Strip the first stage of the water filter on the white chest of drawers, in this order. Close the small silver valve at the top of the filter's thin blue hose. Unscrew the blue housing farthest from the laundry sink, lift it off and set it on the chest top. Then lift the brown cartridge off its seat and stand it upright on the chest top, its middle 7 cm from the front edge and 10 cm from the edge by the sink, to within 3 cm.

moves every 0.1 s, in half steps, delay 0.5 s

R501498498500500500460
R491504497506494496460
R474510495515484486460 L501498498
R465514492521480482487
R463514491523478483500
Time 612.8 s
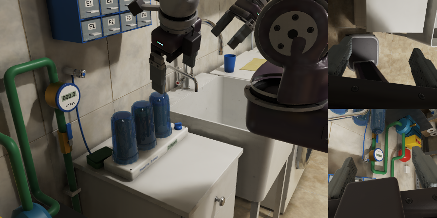C525 R542554488433573488534516407094e592450466 L503554409495590544564469570094e541446368

R464514494523476483500
R464512494522476485500
R464512494524476487500
R463512496524474487500
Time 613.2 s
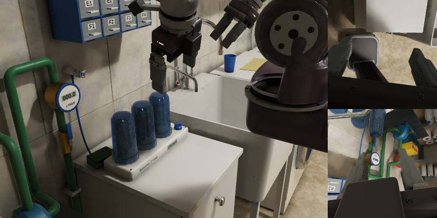C525 R538556487441580490545522413048e588450464 L503554409495590544565469570094e541446368

R464512494524474487500
R464512494523474489500
R463512496522474491500
R461512495522472491500
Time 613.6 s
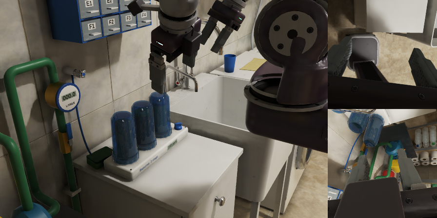C525 R529560486453588495563529428048e582450463 L502554409495590544564469570094e541446368

R460512494522472491500
R460512494522472491500
R461510495522472493500
R461510495519474494500
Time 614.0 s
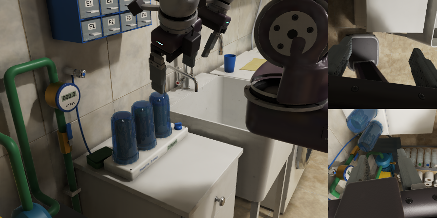C525 R521563485462592502579534448048e574451463 L502554409495590544564469570094e541446368

R460510492517474495500
R458510492515470495500
R456510491514466496500
R455512490515464501500
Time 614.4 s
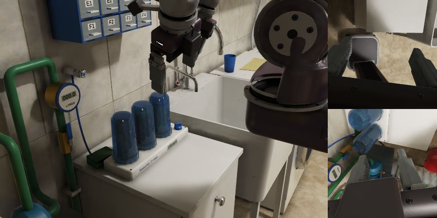C525 R512566484467594510590534473048e564453462 L502554409495590544564469570094e541446368

R455512490513466505500
R454512492514466507500
R454510492516468510500
R454510492517468512500
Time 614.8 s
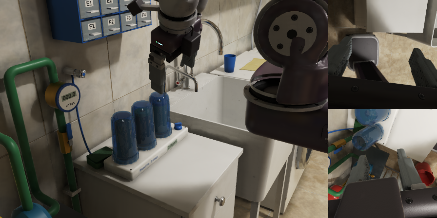C525 R502569483468594513595532498048e556457461 L502554409495590544564469570094e541446368

R456510491519470513500
R456508491518472515500
R458508494520472516500
R458508494521474518500
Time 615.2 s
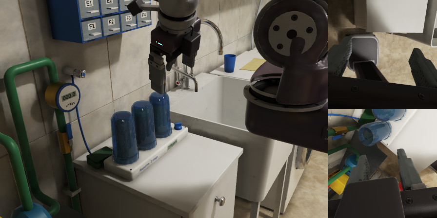C525 R491572482461591514590535526048e550462461 L502554409495590544564469570094e541446368

R460506494523476519500
R460506494522478521500
R461506497522478521500
R465504498524482521500
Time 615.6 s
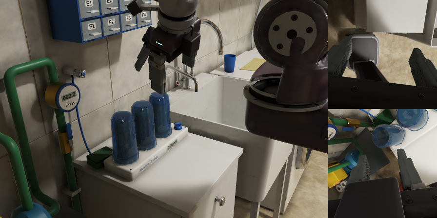C525 R481575480448584516577538551048e545467460 L502554409495590544564469570094e541446368

R465504498528486523500
R465504498531490521500
R466502499531494519500
R468502499533496520500
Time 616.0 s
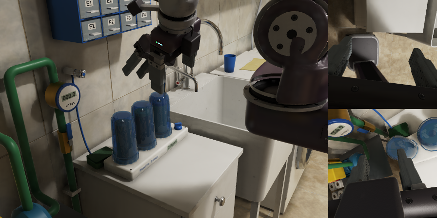C525 R471577479434573518561538570048e539473460 L502554409495590544564469570094e541446368

R470502500533500520500
R470502500531504521500
R470502500533504522500
R472500501533506520500
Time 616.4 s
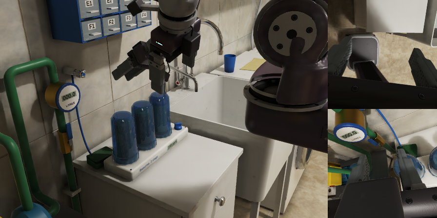C525 R462578478422557526549530582048e533481457 L502554409495590544564469570094e541446368

R472500501531510521500
R474500501531512521500
R474500501531514521500
R475500500528516523500e495584473 Le498498499
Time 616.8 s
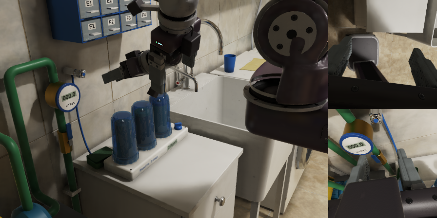C525 R454579478415537537545516588048e526493453 L502554409495590544564469570094e541446368

R482500502522516521500
R496500501
R504498501
hold
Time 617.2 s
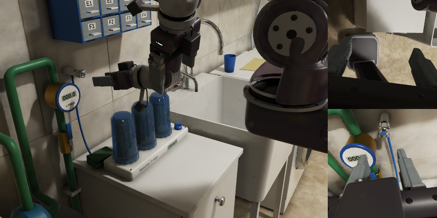C525 R447579478414513550550504586048e522508447 L502554409495590544564469570094e541445368

hold
hold
hold
R504498501
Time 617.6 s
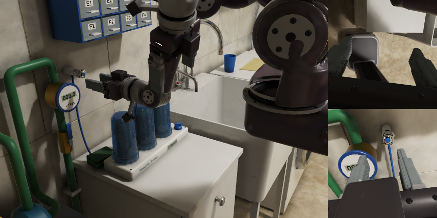C525 R444580477417500556556500583048e522518444 L502554408495590544564469570094e541445368

R506496502
hold
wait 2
R492498510511500493500
R483496519522500486500
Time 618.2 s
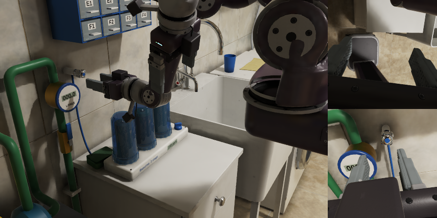C525 R444580478417500556556500583048e522517444 L502554409495590544564469570094e541445368

R479494522525500483500
R479494522526500481500
R479494522526500481500
R477492524527500482500
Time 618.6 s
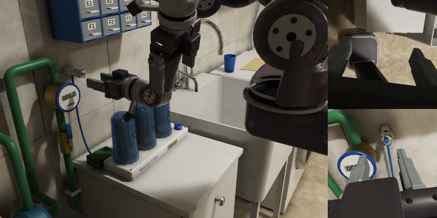C525 R443580479417500556556496583048e522518445 L502554408495590544564469570094e541445368

R477494524527500482500
R477494524525500483500
R474494527523500483500
R469496529521500484500
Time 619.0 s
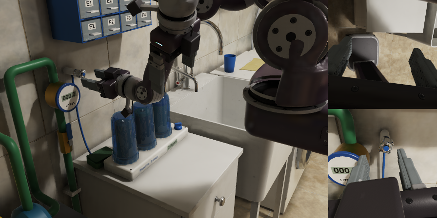C525 R438579484417500556554472579048e521520448 L502554409495590544564469570094e541445368

R467496527514500490500
R471496524508500496500
R485498514
R497498503
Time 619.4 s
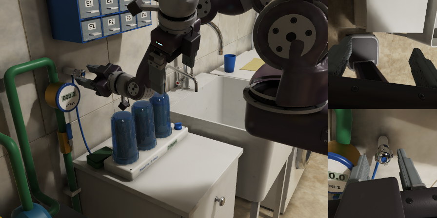C525 R431578489417500556549450571048e521523452 L502554408495590544564469570094e541445368

hold
hold
hold
hold
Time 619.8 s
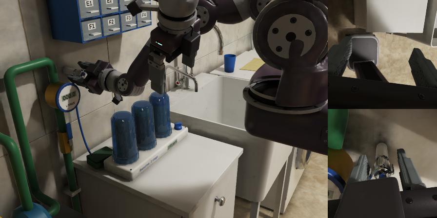C525 R425578494418499557547442567048e521530454 L502554409495590544564469570094e541445368

R504498501500500500460
R504498499500500500460
R503496499500500500463
hold
R504496501492500506500
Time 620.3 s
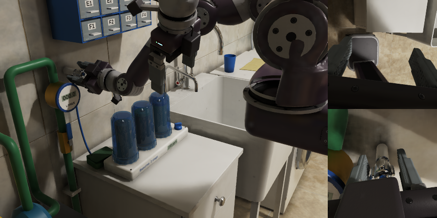C525 R425578494417500556546443567048e521530454 L502554408495590544564469570094e541445368

R504496501475500517500
R504496501455500531500
R502496501440500543500
R503496499430500549500
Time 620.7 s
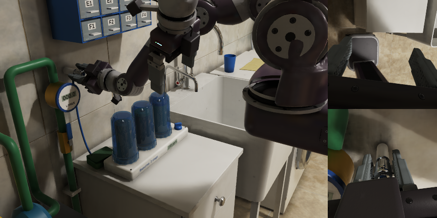C525 R425578494417500556546442568033e521530454 L502554409495590544564469570094e541445368

R503496499422500553500
R503498499419500556500
R503496499416500559500
R501496498413500561500
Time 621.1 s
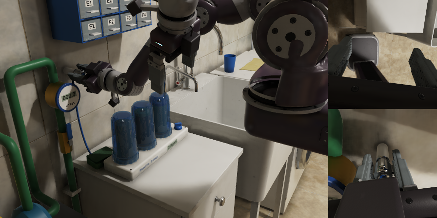C525 R425578494417500556554470579033e522530454 L502554409495590544564469570094e541445368

R501496498413500561500
R501496496416500559500
R499496496419500556500
R499494496432500548500
